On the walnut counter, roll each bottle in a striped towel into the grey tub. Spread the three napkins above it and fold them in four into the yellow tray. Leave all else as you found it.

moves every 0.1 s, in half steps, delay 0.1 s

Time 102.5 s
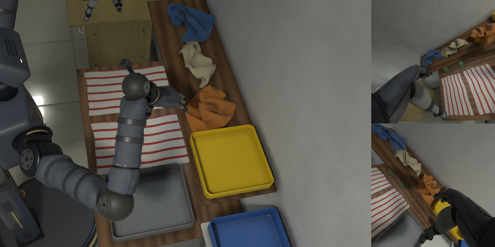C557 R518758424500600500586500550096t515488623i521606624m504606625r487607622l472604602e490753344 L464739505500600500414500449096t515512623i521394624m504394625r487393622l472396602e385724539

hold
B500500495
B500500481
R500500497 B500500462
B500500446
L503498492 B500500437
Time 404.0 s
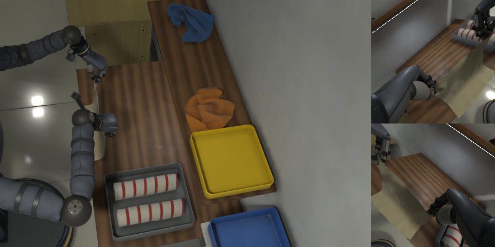C557 R462835452483598513585508552000t508555618i521548623m503558628r488547622l473549610e458792351 L447835510491598482400492506000t516455624i522448626m503455624r487453622l472451609e369836542

R437450484502496497500t510516492i499488495m502483492 L438448486496504495500e456458540
R439458485505496496500t510517491i499487494 L441456486496504495500
R445472484505494496500t510516492i499488494e497480490 L448470486495504496500
R452484487505494496500t510509496i501491496m501484492 L454484488496506495500
R463504490505494496500t511504500i502494498m500486493 L462502491495508494500
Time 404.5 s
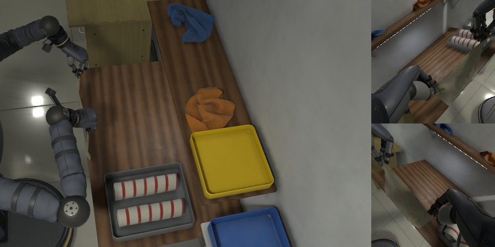C557 R446824448486598517583502555000t505555618i519548624m505560630r488547622l473549610e458787349 L432824506495598480400497509000t515455624i522448626m503455624r487453622l472451609e358830548

R470520493505494496500t510502500i501496498 L471520496495506494500
R479536495504494498500i499497499 L482534497496506495500
R488546496504494498500t509503500 L490544497496506495500
R498552499504496498500 L498552499498504496500
R507556500504498498500 L507556500498502496500e469540467
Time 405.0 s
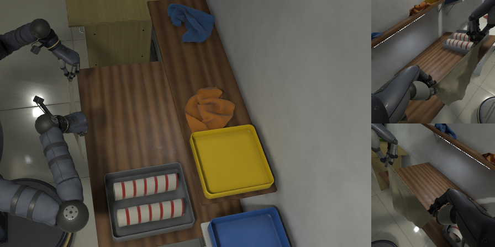C557 R440831446488597520581497559000t507554618i520548624m504559629r488547622l473549610e457795346 L426832505499597476401503515000t515455624i522448626m503455624r487453622l472451609e346839542

R515560503 L515558503e478534469
R519560504i500496498 L518560506e482528474
R524560505498500499500t510506498i500495497m501486493 L522562507502498501500e488520479
R527560507t509504499i500496498 L525562506503498502500e494518481
R528560509497502500500 L528560506
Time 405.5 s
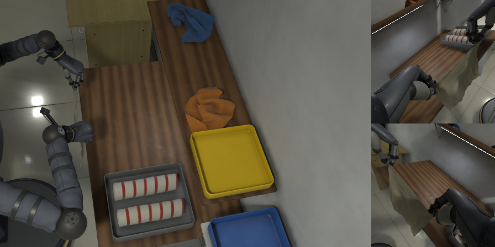C557 R444846447489597521580496560000t507553619i521547623m504559629r488547622l473549610e455802345 L430846506500597476401504515000t515455624i522448626m503455624r487453622l472451609e342845536

R530562507496502502500t509508497i499495498m501486493 L528560506503498502500
R531560508496502502500t509506498i499496498e497520508 L531558505503498502500
R531556508496502502500e498516509 L532556507503498502500
R536552509496504502500t509509496i499494497m501485493e499516514 L534554508502496504500
R536552509495504504500t508504499i499497499m501487494 L536550509504496505500
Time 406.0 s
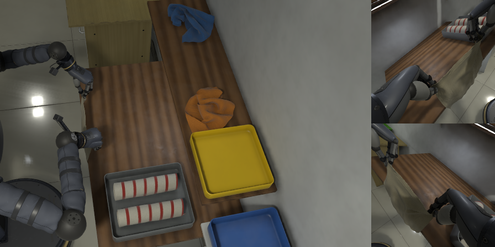C557 R453863450487598517581500558000t508553619i521547623m503559629r488547622l473549610e454810347 L438863508497598479401500514000t515455624i522448626m503455624r487453622l472451609e345849532

R540546510495504504500 L540544510504496505500
R542542511494506505500 L541542508504494508500
R543540512494506505500 L543540509503492510500
R544538510492506507500 L544538510503492510500
R544534510492506507500 L544534510504494508500
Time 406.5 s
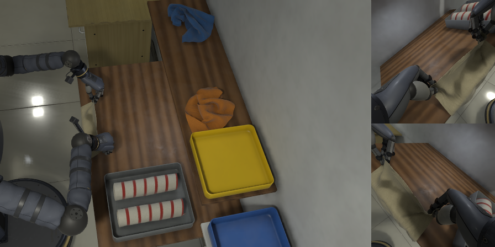C557 R463874452484598513583506555000t508553619i521547623m503558629r488547622l473549610e454813352 L448874510492598481401493509000t515455624i522447626m503455624r487453622l472451609e353851530

R544528510494506505500e506498529 L544528510504496508500
R543524512495504506500 L544524510503496510500
R546518512495504506500 L544518510501498508500
R546514512495502506500 L544514510502498507500t504466481
R546508512495500506500 L544510510502500507500
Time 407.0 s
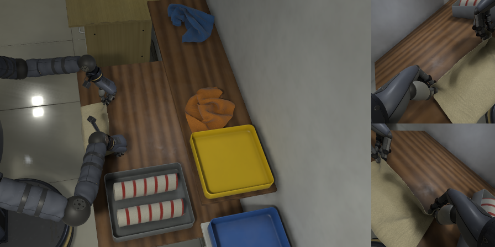C557 R474882455478597508585515550000t508553619i521547623m503558629r488547622l473549610e455813360 L460882513484597483401484505000t516455624i522447626m503455624r487453622l472451609e367851527

R544506510495498506500 L544506510500500507500
R543506512495498506500 L544504510500500507500
R543506512496498505500 L544504510500502507500
R546504512498500506500 L544506510501502508500
R547504510497500508500 L544506510501502508500
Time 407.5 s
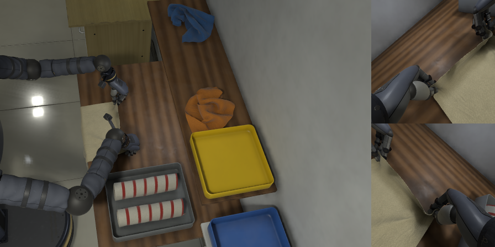C557 R487884458471596503583523551000t508553619i521547623m503558629r488547622l473549610e456813370 L473884516476596483403477506000t516454624i522447626m503455624r487453622l472451609e385846525

R544506510495498506500e498496543 L544504510501500506500
R540506510496498505500e498496546 L543504509501500506500
R537504510496500505500 L537504510501502506500
R531504508496500505500 L531504508501502506500
R524504505 L524502505
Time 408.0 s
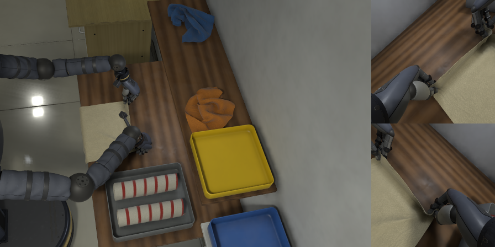C557 R497885461465594500581530551000t508553619i521547623m503558629r488547622l473549610e455812380 L483885519470594483405471507000t516454624i522447626m503455624r487453622l472451609e396840522

R518502503499500502500 L515500503502500501500
R510502500t509506498i499495498m502487494 L510500503
R504502501t509510496i499494497m502486493
Rt509512495i499493497m501485493
Rt510514494i499491496m501485492
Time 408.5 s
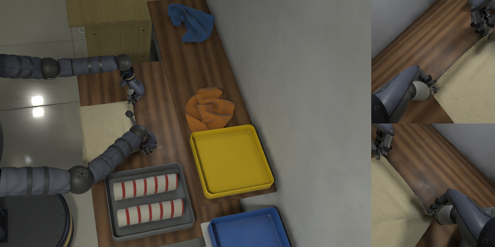C557 R501885462464593499580532550000t508552619i520547623m504558629r488547622l473549610e454813386 L487886520468593484405469507000t516454624i522447626m503455624r487453622l472451609e401837520

Rt510516492i499490495m502484492
Rt511519490i500488494m502483491
R498502499
Rt513522488i502486493m502481490
hold
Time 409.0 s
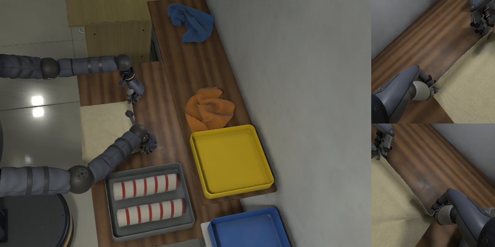C557 R501885462464593499580532550000t505552619i517548624m501558629r488547622l473549610e454813386 L486886520468594484405469507000t516454624i522447626m503455624r487453622l472451609e401837520

hold
hold
hold
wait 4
L500500500499500502500
L502500501
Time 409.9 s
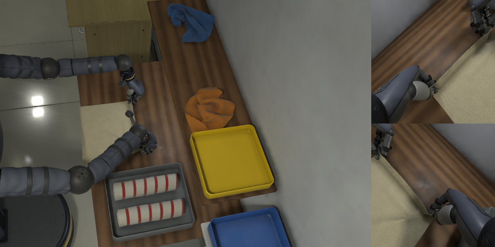C557 R501885461464593499581531550000t508552619i520547623m507559629r488547622l473549610e454813386 L486886519468593484405469507000t516454624i522447626m503455624r487453622l472451609e401837520

R502504501
L503500502
R503504502 L503500502
L506500502
R504502501 L506500502
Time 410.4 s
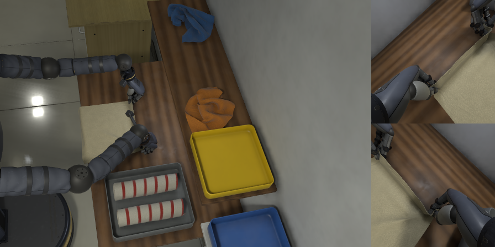C557 R502885462464593499580532550000t508552619i520547623m507559629r488547622l473549610e454813387 L487885520468593484405468508000t516454624i522447626m503455624r487453622l472451609e402836520

R504502501 L506500502502500501500
R506502502 L506502502
R504502501 L506500502
R504502501500498500500
L503500502
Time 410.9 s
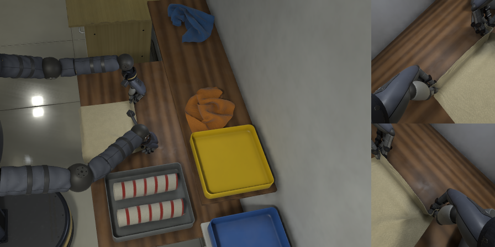C557 R503885462464593499580532551000t508552619i520547623m507559629r488547622l473549610e454813388 L488885520467593484406468507000t516454624i522447626m503455624r487453622l472451609e404835519

R503502500
L503500500
L501500498499500502500
hold
hold
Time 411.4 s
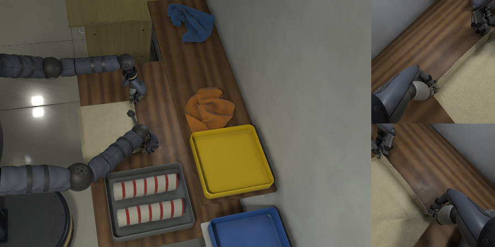C557 R503885462464593499580532551000t508552619i520547623m507559629r488547622l473549610e454813388 L488885520467593484406467508000t516454624i522447627m503455624r487453622l472451609e404835519

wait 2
R498494499501502496500 L497492500502498494500
R494484498503504492500 L491480498501498488500
R487474498506504489500 L485472497501498486500
R482470494505502486500t510516492i500491495m498483491 L480470493501498486500
R478468493506502485500t509509497i500495498m498485493 L476470495502498484500
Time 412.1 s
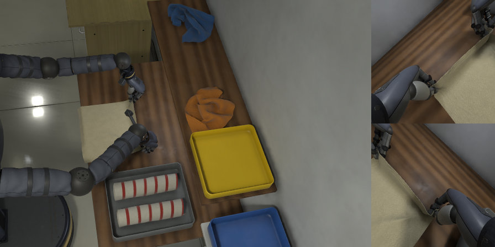C557 R502882462470595502583526550000t508552619i520547623m507559630r488547622l473549610e456810379 L487881520475595484403475506000t516454624i522447626m503455624r487453622l472451609e397839522

R476468492507502483500t508505499i499497499m498486493e512478450 L475470494500498483500
R472468491507504483500e510478450 L470470493500496483500
R466468492507504483500i499497499e506482452 L466470492500496483500
R462470491507502483500t509507498i499496498m501486493 L459470492500498480500
R458472489509502482500t509506498 L456472490501498478500
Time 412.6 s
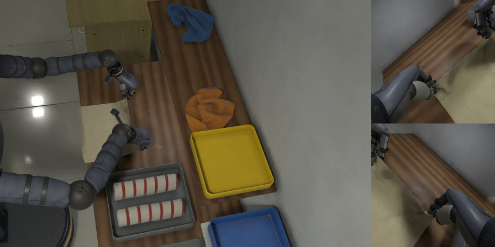C557 R496874460484598508587510549000t507552619i521547623m503559629r488547622l473549610e458806369 L481874518489598485401489503000t516454624i522447626m503455624r487453622l472451609e385845526

R454474488509502482500t509505499 L452474487501496478500
R450478488509504482500i500496499 L448478486501496478500
R446484485510504480500t510507498i500496498 L443484486501498478500
R443490486510502480500e491518468 L441490486501498478500
R443494486510502480500t510511496i499494497m502485493e489522474 L441494486501498478500
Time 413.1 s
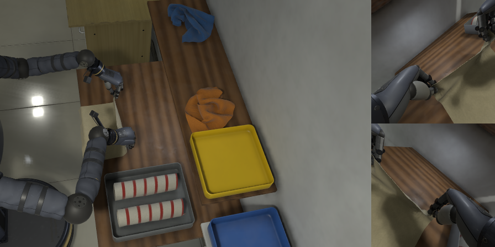C557 R482868457504598517588488546000t507552620i521547623m503559629r488547622l473549610e456809356 L467867515512598487401512501000t516454624i522447626m503456624r487453622l472451609e361852528

R443500486508502479500t510509497e487528480 L439500485499496477500
R443506486508502479500t509507497i500496498m501486493e485536484 L440506483499496477500e404518472
R443512486510502480500t510511495i500493497m500485492e484540488 L442512484501498478500e403516466
R446516485510504480500t509507497i500495498m500486493e482544491 L445516487501498478500
R449520485508504479500t509506499i499497499e479544495 L448522486501498478500
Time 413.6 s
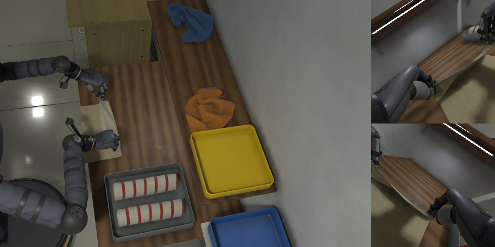C557 R468868453523594525585468542000t508552619i521546623m503558629r488547622l473549610e452818352 L452868511532594488405532498000t516454624i522447626m503456624r487453622l472451609e335856521

R454524488508502479500t509508498i499496499e477546498 L451526486501498478500
R457528491509502482500t509506499i499497499e476546499 L454528488501498478500
R460532490509502482500t509506498e476544502 L460530490501498478500
R464532491509502482500 L464532491501498478500
R470532493507502483500 L468534493501498481500
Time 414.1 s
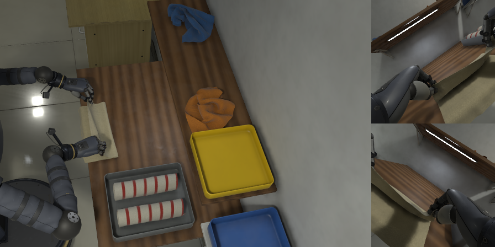C557 R457875450540586532578450537000t507552620i521547624m502558629r488547622l473549610e446830352 L440875508551586490414551497000t516454624i522447626m503456624r487453622l472451609e314853512

R475532494507502483500 L472534494500498483500
R479532495506500485500 L478532496500498483500
R484530495506500485500 L484530495501498486500
R488528496505502486500e486522509 L488528496501498486500
R490524497506502489500e489518512 L490524497501500488500
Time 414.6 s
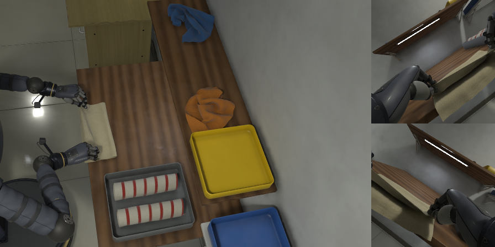C557 R452882449551578536571438533000t507552620i521547624m502558629r488547622l473549610e441837352 L435882507562578492422562496000t516454624i522447626m503456624r487453622l472451609e308848512

R496514499 L493514500500500493500
hold
hold
hold
hold
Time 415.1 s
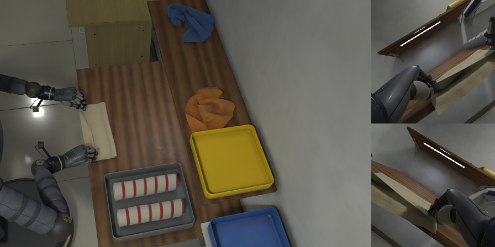C557 R451885449555574538568434530000t507552620i521547624m502558629r488547622l473549610e439839354 L433885506567574492426567496000t516454624i522447626m503456624r487453622l472451609e307847514

L500500500
hold
hold
R498500499
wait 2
L498500499
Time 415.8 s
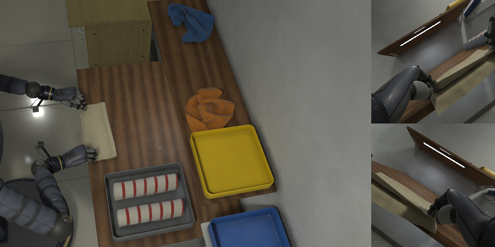C557 R451885449555574538568434531000t507552620i521547624m502558629r488547622l473549610e439839354 L433885506567574492426567496000t516454624i522447626m503456624r487453622l472451609e307847514

hold
L496500499
L493502500500500497500
L491502498
L491502498500500497500
L490500497
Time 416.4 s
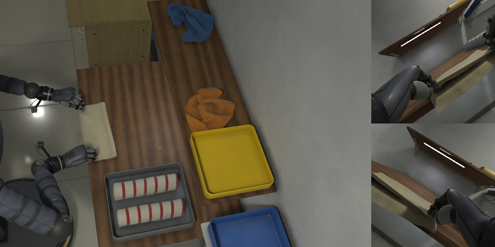C557 R451885449555574538568434531000t507552620i521547624m502558629r488547622l473549610e439839354 L432886506568573492427568496000t516454624i522447626m503456624r487453622l472451609e305845514

L490502497500500497500
L491502498
L491502498
L493500500
L496500499
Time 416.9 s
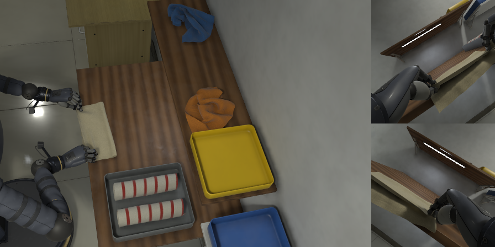C557 R451885449555574538568434531000t507552620i521547624m502558629r488547622l473549610e439839354 L429886505569572492427569496000t516454624i522447626m503456624r487453622l472451609e304844515

L497500500500500497500
hold
L498500499500500500500
hold
L500500500
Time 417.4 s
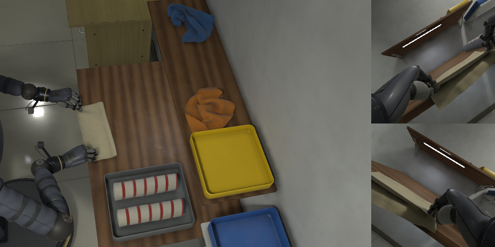C557 R451885449555574538568434531000t507552620i521547624m502558629r488547622l473549610e439839354 L429886505569572492428569496000t516454624i522447626m503456624r487453622l472451609e303844515

hold
hold
hold
Li497521491
Rt509504499i499498499m502488494r500501500l499501500 Lt504471484m502505496r500498500l500498500
R503498500t508497501i500502500m502492495r500504500l499505500 Lt502485493i498512495m501500499r500496500l500496500
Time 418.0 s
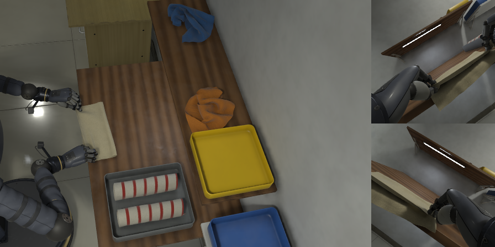C557 R451885449555574538568434531000t507552620i521547624m502558629r488547622l473549610e439839354 L429886505569572492428569496000t515454624i522447627m503456624r487453622l472451609e304844515

R504496501t508484504i500512501m502502496r500512500l500511500 L503498500t500508500i500496499m500488501r500490500l499489500
R506496502t508486505i500509502m502498497r500508500l501506500 L503496500t499506501i500498500m499492501r500495500l500495500
R505496504t509475506i500519503m502505497r500513500l500509500 L504494501t499516501i500491499m500485501r500492499l500490500
R503496502500500497500t505486502i500510501m501503499r500505500 L504496501t499509501i500498498m500491501r500496500l500496500
R503494502t500490500i500509500m500507500r500508500l500508500 L503496500t500512500i500492499m500488501r500491500l499490500
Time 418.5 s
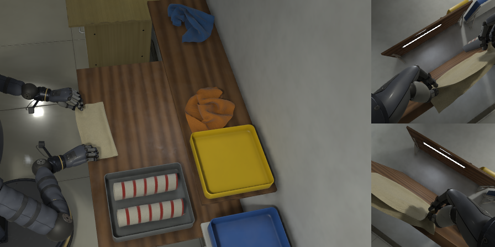C557 R452884449555574538568434531014t516532625i521561625m504561625r487561622l473560610e440839354 L430885506569572492428569496008t515464624i521440626m504443624r487443621l472440609e304844515

R502496501t499499499i500502500m500502500r500503500 L501496498t500503500i500498500m500496501r500494500l500496500
R495496496t499498500i500503500m500505500r500505500l500507500 L496498499t500506500i500494500m500494500r500491500l500493500
R488498493t499498500r500504500 L490500500t500503500i500497500m500497500r500495500
R479498492i500502500 L482500501t500504500i500496500m500496500r500496500l500496500
R473500490t500498500i500502500m500502500l500502500 L477502501t500503500i500497500r500498500l500497500
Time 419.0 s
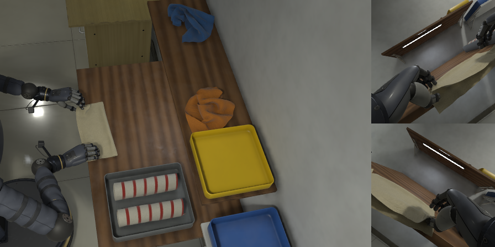C557 R451884449556574538568433531025t515526625i521567625m504567625r487568622l473569610e440839353 L429885505569572492428569496024t515473624i521434625m504433625r487433621l472431609e303843515

R472500487t500499500 L477502501
R474500488t500499500r500501500l500502500e497504498 L478502499m500499500r500498500
R473500490t500499500 L478502499t500501500i500499500
R473500490i500501500m500501500r500501500 L476504499t500501500i500499500m500499500l500499500
R474500488t500499500 L477504501
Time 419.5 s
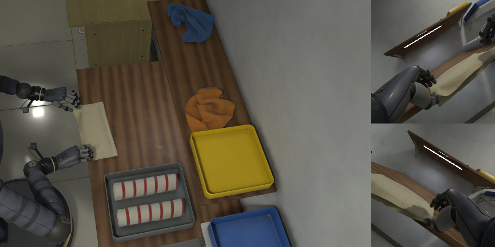C557 R443884446556574538568433531029t515525624i521569625m504569625r487570622l473572610e437842352 L423885506569572492428569496030t515475624i521431625m504431625r487430621l472428609e298838516

R476498489 L478502499
R480500493 L484502501
R489502494 L490502500
hold
R498500499
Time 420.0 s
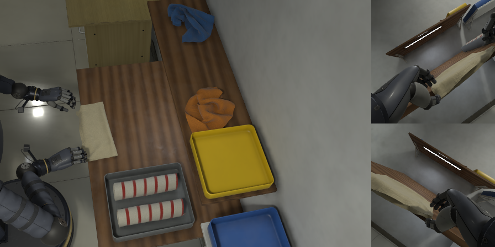C557 R438884443556574538568433531031t515524624i521570625m504570625r487570622l473572610e435843351 L418886506569572492428569496031t515476624i521430625m504430625r487430621l472428609e296835517

hold
hold
hold
L500500503500502500500t500501500i500499500m500499500r500499500l500499500
L502500504502506501500t500503500i500497500m500497500r500497500l500497500
L506500509503514502500
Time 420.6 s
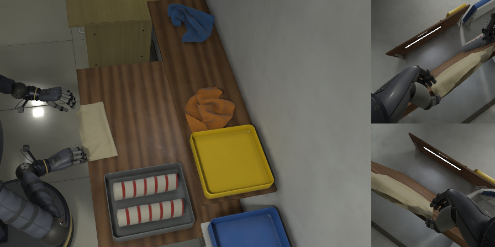C557 R438884443556574538568433531031t515524624i521570625m504570625r487570622l473572610e435843351 L418886506569572491428569497033t515477624i521429625m504429625r487428621l472426609e297834519

L508500513506520505500t500504500i500497500m500496500r500497500l500497500
L511502516505526506500t500504500i500497500m500497500r500497500l500497500
L513502517505530506500t500504500i500497500m500497500r500497500l500497500
L514502518508532506500t500504500i500496500m500496500r500496500l500496500
L514502518508532506500
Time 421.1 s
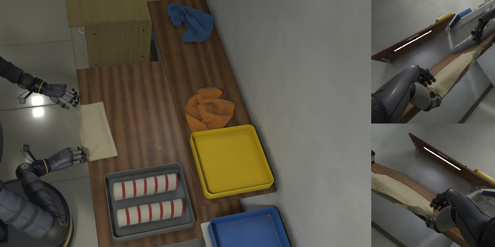C557 R438884443556574538568433531031t515524624i521570625m504570625r487570622l473572610e435843351 L421887509562576479426565519044t514483624i521424625m504424625r487423621l472421609e311821542

R500500500 L514500518508530506500t501505500i500495500m500496500r500495500l500495500
L513500517506530505500i500497500
L514502515503530502500t500505500i500495500m500495500r500495500l500496500
L515504513500528500500t500503500i500497500m500497500
L516506509498526496500t500505500i500495500m500495500r500495500l500495500
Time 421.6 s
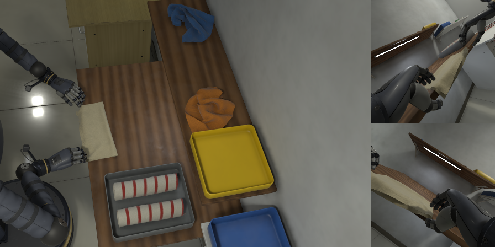C557 R438884443556574538568433531031t515524624i521570625m504570625r487570622l473572610e435843351 L424887513552579467433562541056t515489624i521417625m504417625r487417621l472415609e329811554

L516508505494526491500t500503500i500497500r500497500l500497500
L516510502491524488500t500506500i500495500m500494500r500495500l501498500
L517510500490524490500t500503500m500497500r500497500l500498500
L518510499490524490500t500505500i500495500m500495500r500495500l500496499
L520510497492522491500l500496499
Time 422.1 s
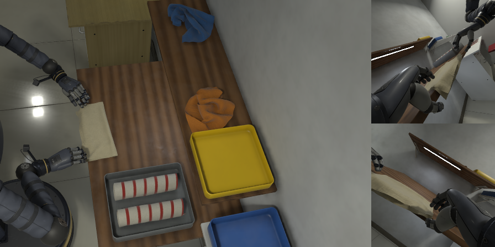C557 R438884443556574538568433531031t515524624i521570625m504570625r487570622l473572610e435843351 L429890513550571450450571550069t515495624i521411625m504411626r487410621l473410609e337821552

L518508493493518492500t500504500i500497500m500497500r500497500l500496499
L517504487496514495500
L515504483497510498500
L511502481
L509500477500502500500
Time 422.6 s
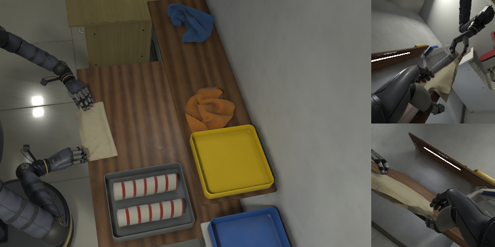C557 R438884443556574538568433531031t515524624i521570625m504570625r487570622l473572610e435843351 L433891509546567441459575552075t515499624i521408625m504408626r487408622l473406607e344828550

L507500478
L505500476
L504500478t500499500i500501500r500503500l500503501
L504498481r501500500l500501500
L502494484500502500500r500502500l500502501
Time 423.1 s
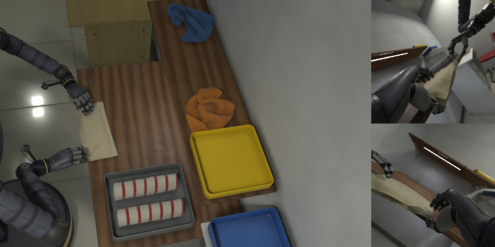C557 R438884443556574538568433531031t515524624i521570625m504570625r487570622l473572610e435843351 L434891504546567442459574553075t515498624i521409625m504408626r487409622l473408608e344829549

L500490487t500494500i499503500m500502499r500505500l500504501
L499488492500504500500t500497500i500504500m500503500r500503500l500503501
L496486495500506500500t500494500i500504500r500504500l500504501
L497482498502506501500t500483500i500509500m501505500r500504500l500503500
L497482500502506501500t501471497i499514499m501508499r500504500l500504500
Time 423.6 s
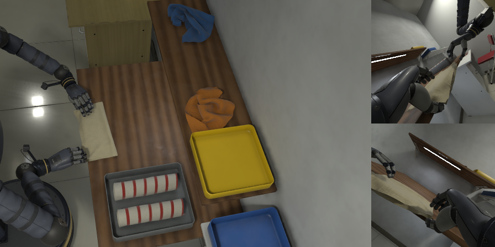C557 R438884443556574538568433531031t515524624i521570625m504570625r487570622l473572610e435843351 L433888501543567440460574554066t516494624i521413625m504411625r487414622l473412609e344828550

L497484500504508501500t501470495i499516499m500510499r500505500l500504500
L499482502504508501500t497508500i500497500m500503500r500502500l499501500
L500482503503508502500i501494501m500501501r500502500l499502500
L499486502503508502500t497518502l500501500
L498492503503508502500t498512501m500502500r500502500l500502500
